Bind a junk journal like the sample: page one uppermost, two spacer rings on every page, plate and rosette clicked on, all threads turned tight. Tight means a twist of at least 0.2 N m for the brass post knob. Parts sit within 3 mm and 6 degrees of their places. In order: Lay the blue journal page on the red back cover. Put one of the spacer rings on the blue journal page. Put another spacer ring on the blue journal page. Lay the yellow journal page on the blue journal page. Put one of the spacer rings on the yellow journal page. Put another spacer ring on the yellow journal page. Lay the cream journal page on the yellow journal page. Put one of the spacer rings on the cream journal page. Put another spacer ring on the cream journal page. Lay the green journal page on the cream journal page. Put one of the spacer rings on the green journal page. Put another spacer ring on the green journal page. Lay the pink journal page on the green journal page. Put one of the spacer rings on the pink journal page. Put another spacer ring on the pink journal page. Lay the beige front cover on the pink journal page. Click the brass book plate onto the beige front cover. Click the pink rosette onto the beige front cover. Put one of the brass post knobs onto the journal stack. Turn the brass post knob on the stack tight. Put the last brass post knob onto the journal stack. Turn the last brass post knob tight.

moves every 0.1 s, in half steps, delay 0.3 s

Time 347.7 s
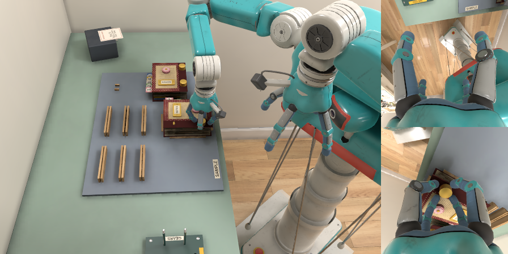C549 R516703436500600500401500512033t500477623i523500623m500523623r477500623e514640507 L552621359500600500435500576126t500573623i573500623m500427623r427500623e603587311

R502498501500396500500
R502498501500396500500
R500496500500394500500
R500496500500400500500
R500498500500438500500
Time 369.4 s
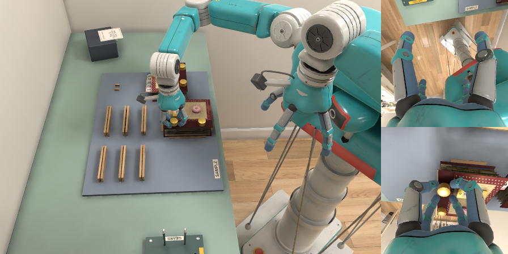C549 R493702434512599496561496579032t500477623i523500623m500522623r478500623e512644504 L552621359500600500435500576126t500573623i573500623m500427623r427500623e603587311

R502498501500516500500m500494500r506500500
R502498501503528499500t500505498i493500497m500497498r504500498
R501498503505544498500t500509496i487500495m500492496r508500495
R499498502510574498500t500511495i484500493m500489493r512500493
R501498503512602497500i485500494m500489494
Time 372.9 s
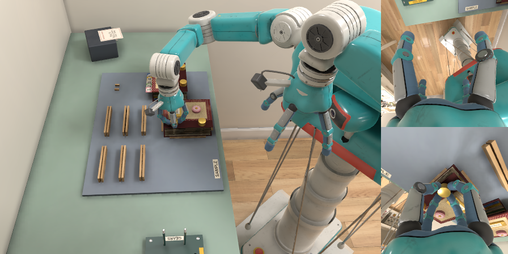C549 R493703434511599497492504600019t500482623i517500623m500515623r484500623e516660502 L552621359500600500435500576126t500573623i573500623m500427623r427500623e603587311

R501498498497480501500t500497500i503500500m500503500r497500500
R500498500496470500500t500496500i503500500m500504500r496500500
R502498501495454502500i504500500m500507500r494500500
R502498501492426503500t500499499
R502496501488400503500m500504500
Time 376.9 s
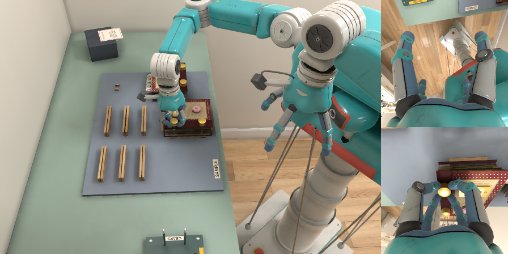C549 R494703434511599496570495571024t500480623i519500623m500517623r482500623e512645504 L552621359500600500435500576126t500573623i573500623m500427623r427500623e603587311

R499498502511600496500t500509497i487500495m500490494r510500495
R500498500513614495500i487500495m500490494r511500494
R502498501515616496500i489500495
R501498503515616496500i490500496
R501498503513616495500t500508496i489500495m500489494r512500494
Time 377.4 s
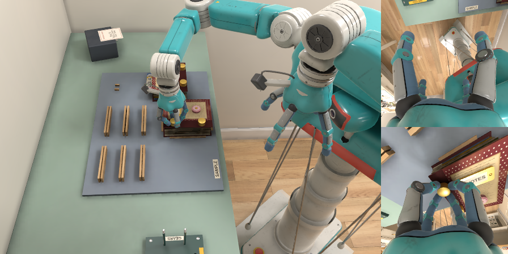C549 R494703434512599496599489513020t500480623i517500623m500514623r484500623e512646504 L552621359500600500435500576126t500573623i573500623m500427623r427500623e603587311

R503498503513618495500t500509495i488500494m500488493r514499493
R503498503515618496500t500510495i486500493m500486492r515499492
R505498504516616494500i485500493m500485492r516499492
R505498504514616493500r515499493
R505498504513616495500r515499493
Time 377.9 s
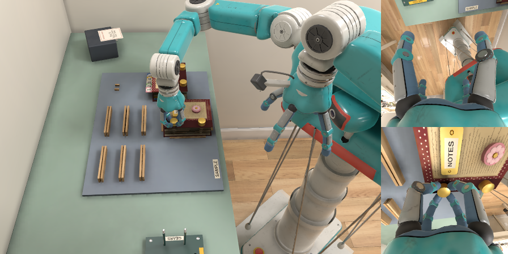C549 R493703434511599496566489425020t500481622i517500623m500514623r484500622e513648504 L552621359500600500435500576126t500573623i573500623m500427623r427500623e603587311

R505498504513616495500m499486492r515499493
R507498505514616493500
R507498505514616493500
R507498503514616493500
R507500503514618493500i485499492m499486493r514499493e506524496
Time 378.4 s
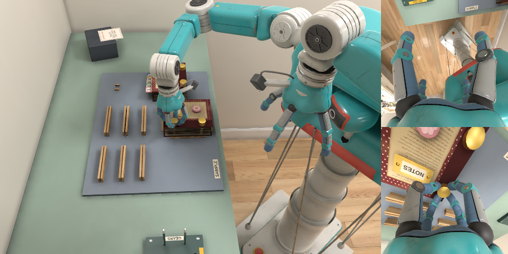C549 R493703434510599496465500406019t500481622i517500623m500514622r485500622e513650504 L552621359500600500435500576126t500573623i573500623m500427623r427500623e603587311

R508500501514618493500i485499492m499487494r515499493e505520498
R508498501514616493500i485499492m499487494r515499493e505518498
R508498501513616495500i485499492m499487494r515499493
R508498501513616495500t500510495i485499492m498487494r515499493
R507498499512616492500i485499492m498487494r515499493
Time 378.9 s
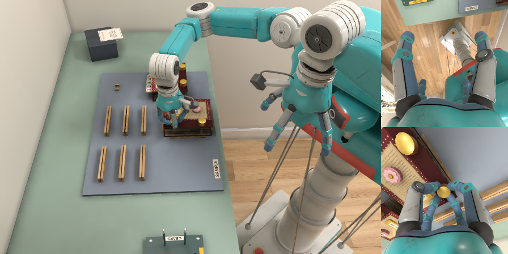C549 R492703434511599496401510488019t500481622i517500623m500514622r485500622e514654503 L552621359500600500435500576126t500573623i573500623m500427623r427500623e603587311

R507498499512616492500i484499492m498487494r515499492
R505498498513616495500i485499492m498487494r515499492
R505498498513608495500i485499492m498487494r515499492
R505498498508568497500i485499493m498487494r515499492
R503498497501526498500i485499493m498487494r515499492
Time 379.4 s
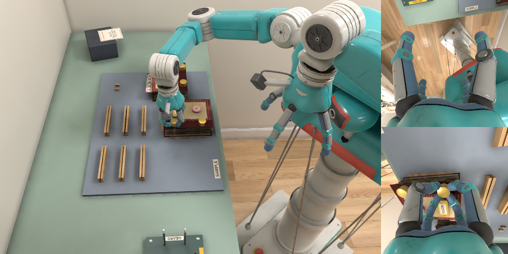C549 R493703434511599496452509587019t500481622i517500622m500514622r484500623e516659502 L552621359500600500435500576126t500573623i573500623m500427623r427500623e603587311

Ri485499493m498487494r515499492
Ri485499493m498487494r516498492
Rt500508497i489499495m498490496r512499494
R503498497498490499500t500503499i496500499m499497499r504500498
R503496497498484499500t500499500i501500500m500501500r499500500
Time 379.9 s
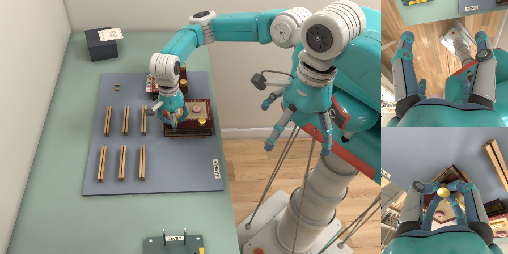C549 R493703434511599496492505600019t500481622i517500622m500514622r484500623e516661502 L552621359500600500435500576126t500573623i573500623m500427623r427500623e603587311

R503496497497480501500t500498500i502500500m500502500r498500500
R503498499496478500500t500497500i503500500m500503500r497500500
R503498499496468500500
R500498500495454502500t500500499
R500498500490424502500t500501500
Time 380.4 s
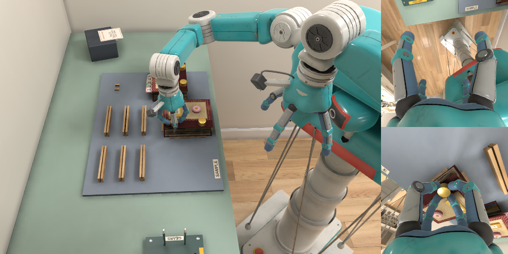C549 R493703434511599497481505598024t500479623i519500623m500516623r483500623e516660502 L552621359500600500435500576126t500573623i573500623m500427623r427500623e603587311

R502496501488398503500t500501500
R502496501485386504500m500500499
R500496500485384504500
R500498500485382504500m500499499
R502498501487382505500
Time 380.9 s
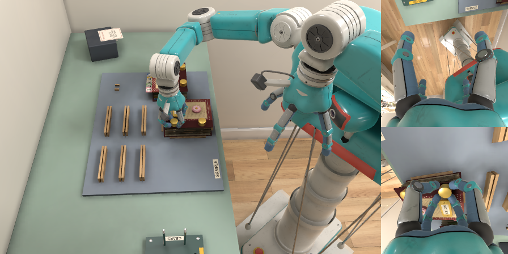C549 R493703434512599496433510573026t500479623i521500622m500518623r481500623e515657502 L552621359500600500435500576126t500573623i573500623m500427623r427500623e603587311

R503498499487384505500
R503496499485384504500m500498499
R502496501485382504500
R502498501487382505500m500497499
R502498501487382505500
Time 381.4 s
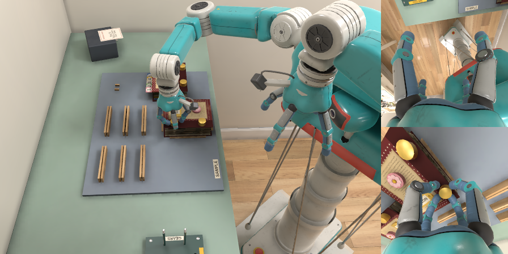C549 R493703434511599497404510474027t500479623i521500623m500519622r481500623e514653503 L552621359500600500435500576126t500573623i573500623m500427623r427500623e603587311

R502496501487382505500e499496502
R502496501487382505500m500497500
R502498501486384502500
R502498501486384502500
R502498501487382505500m500498499
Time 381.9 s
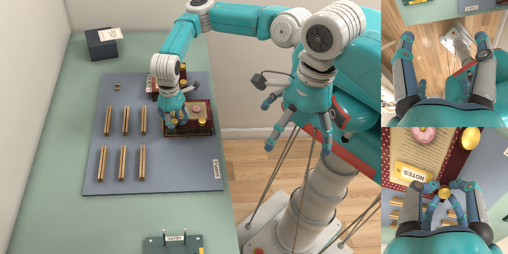C549 R493703434511599496479499402026t500479623i521500623m500519622r480500623e513650504 L552621359500600500435500576126t500573623i573500623m500427623r427500623e603587311

R501496503486382507500r501500499
R501496503487382505500
R502498501487384505500
R502498501485384504500
R502496501485382504500
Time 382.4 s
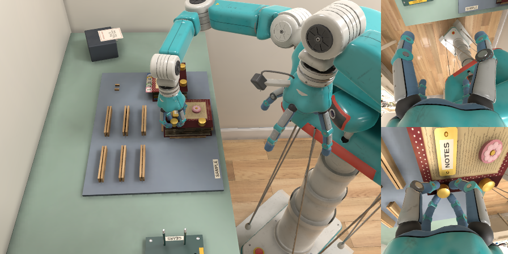C549 R494703434511599496583489445025t500479623i521500623m500517622r480500623e512647504 L552621359500600500435500576126t500573623i573500623m500427623r427500623e603587311

R502496501487382505500m500501500
R500498500487384505500
R500498500488390503500
R502496501492430503500t500499500m500505501r497500501
Ri501500500
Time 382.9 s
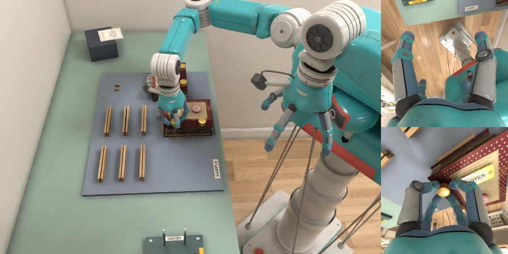C549 R494703434511599496592491539024t500479623i521500623m500516622r481500622e512645504 L552621359500600500435500576126t500573623i573500623m500427623r427500623e603587311

R502498501498496499500
Rr498500500
R500498500500500500500t500499500i501500500m500502500
R499498502502502501500t500503500i497500500m500497500r504500500
R501498503502508501500t500504500
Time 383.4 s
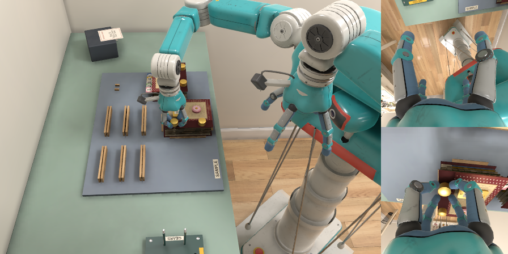C549 R494703434512599496560496580030t500478623i521500623m500521623r478500623e512644504 L552621359500600500435500576126t500573623i573500623m500427623r427500623e603587311

R501498503500514500500r505500500
R502498501500516500500i496500501m500496501r505500500
R502498501503516499500t500499500m500496500r505500500
R502498501503514499500i501500500m500495500r505500500
R501498503503516499500i501500499m500494500r501500500
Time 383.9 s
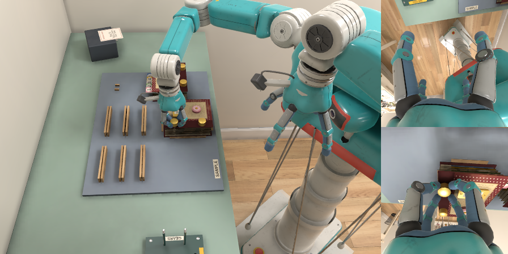C549 R494703434511599496565496576025t500480623i520500623m500519623r482500623e512644504 L552621359500600500435500576126t500573623i573500623m500427623r427500623e603587311

R501498503503528499500
R500498500505544498500t500505498i492500497m500495497r508500496e502508501
R500498500508574497500t500509496i486500495m500491494r514500493
R500498500512600497500t500509496i486500495m500490494r514500493
R500498500512614497500t500508497
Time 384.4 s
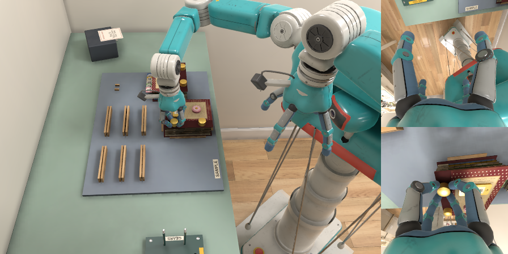C549 R494703434512599496576493564023t500479623i520500623m500514624r483500624e512644504 L552621359500600500435500576126t500573623i573500623m500427623r427500623e603587311

R500496500513616495500i488500495
R501498503513616495500
R501498503515616496500i487500494m500489494r514500493e503514499
R503498503515618496500t500509496i486500493m500488493r516500492
R502498505514618493500t500510495i484500492m499486492r517500491
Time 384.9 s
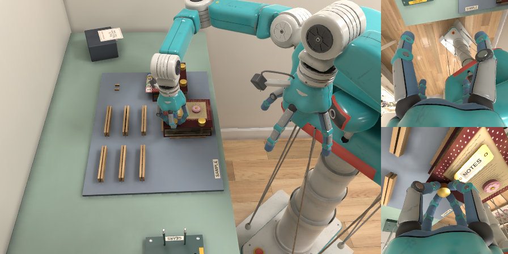C549 R494703434511599496597488481020t500480623i517500623m500514623r484500623e512646504 L552621359500600500435500576126t500573623i573500623m500427623r427500623e603587311

R502498505514616493500i483500491
R504498506516616494500m499486492
R505498504516616494500m499485492
R505498504514616493500m499486492r517500492
R507498505513618495500
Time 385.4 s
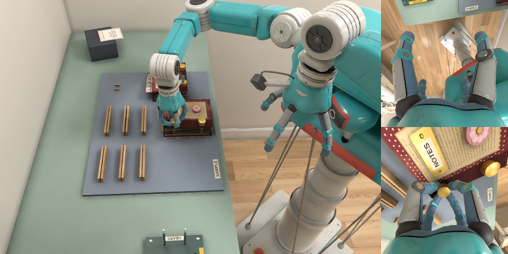C549 R493703434511599496518494402019t500481622i517500623m500514622r485500623e513649504 L552621359500600500435500576126t500573623i573500623m500427623r427500623e603587311

R507498505514618493500
R507498503514616493500e505520498
R508500501514616493500
R508500501514616493500m499487493r516500492
R508498501514616493500i482500490m499487493
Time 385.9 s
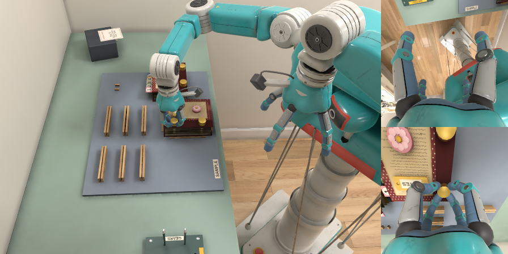C549 R492703434510599496429505430019t500481622i517500623m500513622r485500623e513651504 L552621359500600500435500576126t500573623i573500623m500427623r427500623e603587311

R508498501514616493500m499487494
R509498500511616494500m499487494
R507498499511616494500m498487494
R507498499513616495500m498487494
R505498498513616495500m498487494
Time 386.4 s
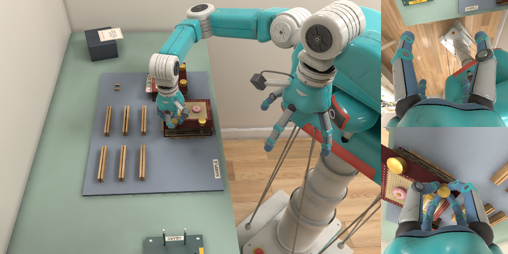C549 R492703434511599497405511530019t500481622i517500623m500513622r485500623e514655503 L552621359500600500435500576126t500573623i573500623m500427623r427500623e603587311

R505498498511608494500m498487494
R503498497506568496500m498487494
R503498497503526499500m498487493r518499491
Rm498487493
Rm498487493
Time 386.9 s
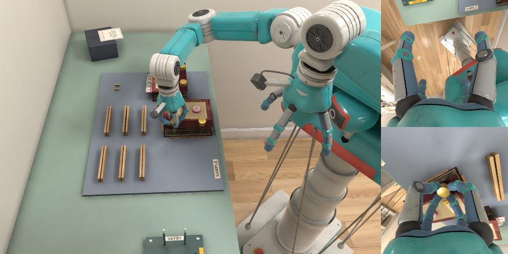C549 R493703434511599497487505599019t500481622i516500622m500514622r484500623e516660502 L552621359500600500435500576126t500573623i573500623m500427623r427500623e603587311

R503498499498498499500t500508497i487500494m498490496r514500494
R503498499496490498500t500503499i495500498m499497499r505500498
R503498499496484498500t500499500i501500500m500501500r499500500
R503498499498480499500t500498500i502500500m500502500r498500500
R503498499497478501500t500497500i503500500m500503500r497500500
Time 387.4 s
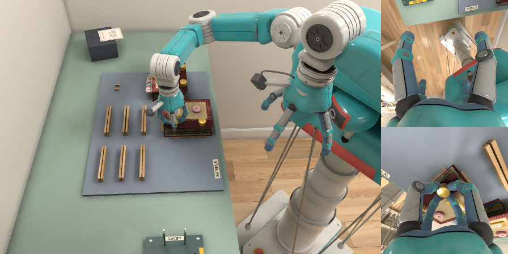C549 R493703434511599497491504600020t500481623i517500622m500514622r484500624e516660502 L552621359500600500435500576126t500573623i573500623m500427623r427500623e603587311

R503498499495468502500
R503498499493454501500m500502500
R502496501490426502500t500501500
R500496500488398503500
R500498500487386505500
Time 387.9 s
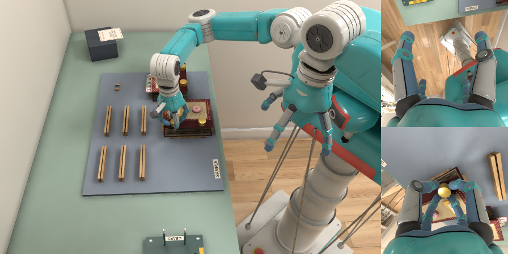C549 R493703434511599496468507594027t500477623i520500623m500517623r481500624e516659502 L552621359500600500435500576126t500573623i573500623m500427623r427500623e603587311

R500498500487384505500
R502498501487382505500m500499499
R502496501485382504500
R502496501485382504500
R502498501485384504500
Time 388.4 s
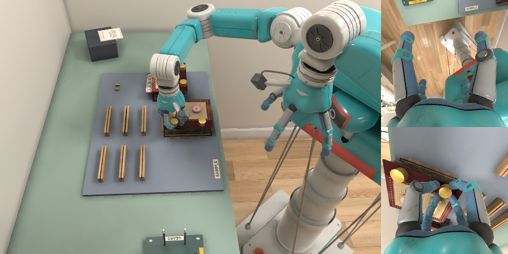C549 R493703434511599497405512528027t500479623i521500623m500519623r481500624e514655503 L552621359500600500435500576126t500573623i573500623m500427623r427500623e603587311

R503498499487384505500
R502498501487382505500r499500499e498496499
R502498501487382505500m500497499r498500500
R502498501488382503500
R502496501487382505500m500496499
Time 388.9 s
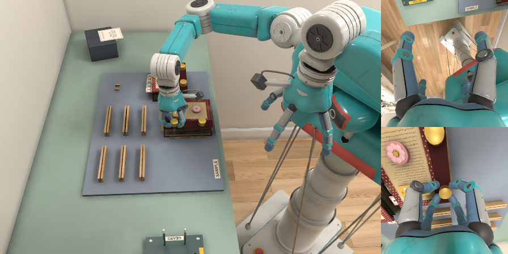C549 R493703434511599496431505428028t500479623i521500623m500520623r481500624e513651504 L552621359500600500435500576126t500573623i573500623m500427623r427500623e603587311

R502498501485384504500
R501498503486384502500
R501498503487382505500m500498500r501500500
R504498502487382505500m500499500
R504496502487382505500m500500499r500500499
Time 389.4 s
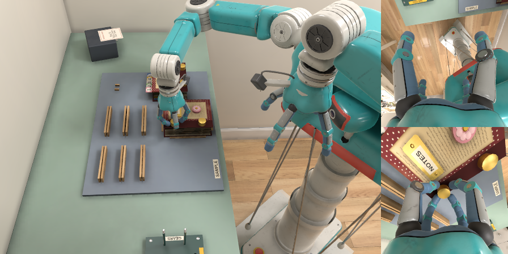C549 R493703434511599496532492406027t500479623i521500623m500519622r479500623e513649504 L552621359500600500435500576126t500573623i573500623m500427623r427500623e603587311

R502498501485384504500m500501500r500500499
R500498500485384504500t500499500i501500500m500504500r498500500
R502498501487382505500
R502498501487382505500
R502496501487382505500
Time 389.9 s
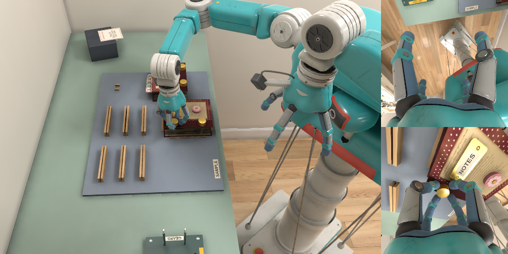C549 R494703434512599496598488485026t500479623i521500623m500518622r479500623e512646504 L552621359500600500435500576126t500573623i573500623m500427623r427500623e603587311

R502496501487390505500r499500500
R502496501490432502500
R500498500497474501500i501500500m500501500
R500498500500496500500m500501501
Rt500499501
